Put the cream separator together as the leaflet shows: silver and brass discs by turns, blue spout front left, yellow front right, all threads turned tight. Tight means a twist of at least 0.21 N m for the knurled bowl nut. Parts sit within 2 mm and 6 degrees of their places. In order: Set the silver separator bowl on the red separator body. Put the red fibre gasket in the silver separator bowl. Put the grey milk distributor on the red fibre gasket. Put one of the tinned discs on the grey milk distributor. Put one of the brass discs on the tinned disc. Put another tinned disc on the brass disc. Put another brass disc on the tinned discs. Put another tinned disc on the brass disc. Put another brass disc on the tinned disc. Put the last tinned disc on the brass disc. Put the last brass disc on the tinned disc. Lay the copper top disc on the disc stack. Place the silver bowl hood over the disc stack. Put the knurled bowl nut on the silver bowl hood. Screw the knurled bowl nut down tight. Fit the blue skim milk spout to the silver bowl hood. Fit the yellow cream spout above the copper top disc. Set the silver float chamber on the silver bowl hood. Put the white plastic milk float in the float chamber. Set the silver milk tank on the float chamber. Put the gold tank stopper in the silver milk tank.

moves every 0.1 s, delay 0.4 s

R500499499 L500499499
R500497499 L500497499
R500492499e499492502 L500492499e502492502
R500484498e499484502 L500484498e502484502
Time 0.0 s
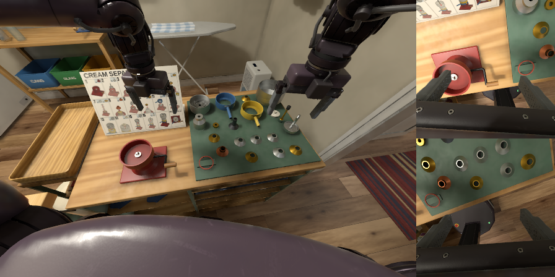C554 R561573324500600500599500488110e599496258 L459584340500600500599500488110e407503286

R500478498e499480502 L500477498e502479502
R500473498e497478502 L500473498e503478501
R500475499e497478502 L500476499e503479501
R500480499e498480503 L500480499e502481502
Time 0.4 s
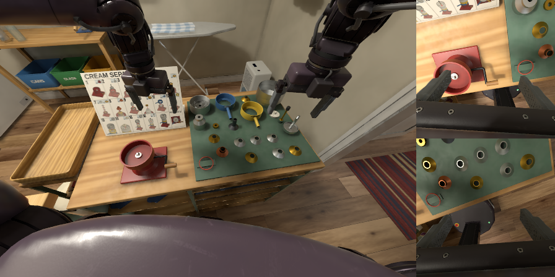C554 R561573324500600500599500488110e599497257 L459584340500600500599500488110e407504285

R500481499e499481503 L500480499e502481502
R500481499e499481503 L500480499e502481502
R500481499e499481503 L500481499e502481502
R500481498e499481502 L500481498e502481502
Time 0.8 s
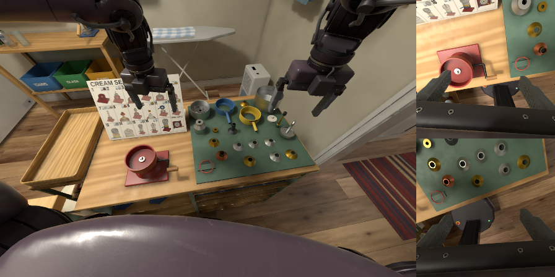C554 R561571324500600500599500488110e598496257 L459582340500600500599500488110e408504285

R500481498e499481502 L500481498e502481502
R500484499e500482503 L500484499e501482503
R500491499e500487504 L500491499e501488504
hold
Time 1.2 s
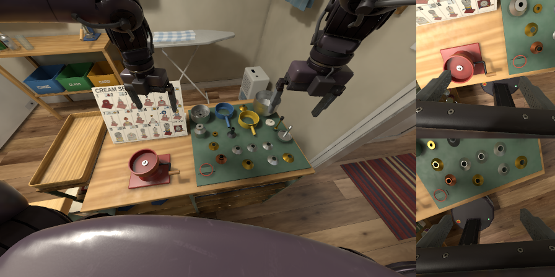C554 R561571324500600500599500488110e598496257 L459582340500600500599500488110e408504285

hold
hold
hold
hold
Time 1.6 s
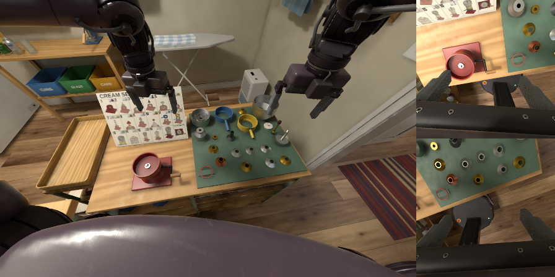C554 R561573324500600500599500488110e599496258 L459584340500600500599500488110e407504286

B500499502
B499497508
B498494516
B498491525
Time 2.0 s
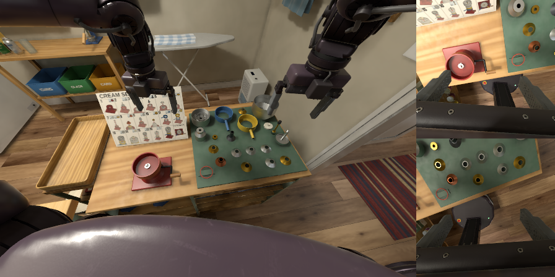C554 R561573324500600500599500488110e599496257 L459584340500600500599500488110e407503286

B497488532
B496486540
B496483547
B496480553
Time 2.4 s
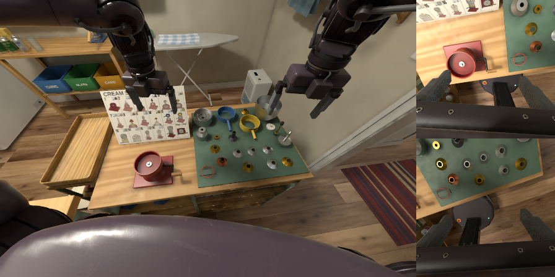C554 R561573324500600500599500488110e599496256 L459584340500600500599500488110e408503287

B496478559
B495477564
B495475569
B494473573
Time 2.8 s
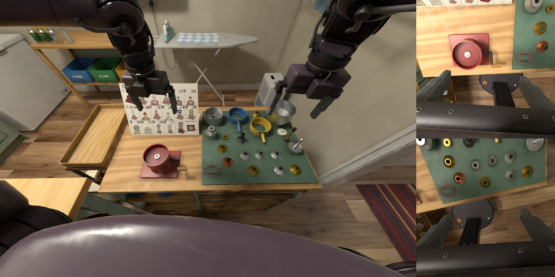C554 R561573324500600500599500488110e599496256 L459584340500600500599500488110e408503288

B494472576
B494472578
B494471580
B494470581
